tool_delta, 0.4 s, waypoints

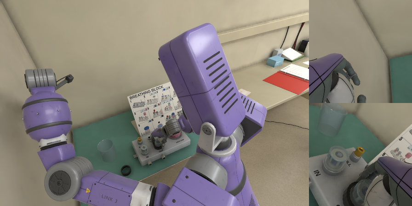R -33 835 674, 1 100 -1, -77 1 64, 50, tips 12 15 124, 25 79 125, 7 80 125, -10 43 55. L -426 425 511, 0 100 1, 82 0 -57, 12, tips 17 -28 106, 17 -66 108, 6 -43 74, -10 -41 66. Base. Camera 910, -4 61 79, 100 7 0

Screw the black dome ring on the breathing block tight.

R500500500500500501506t500496500i501504500m500503500r500500500 L500500500t500501500i500501500m500500500r500500499 B500500500
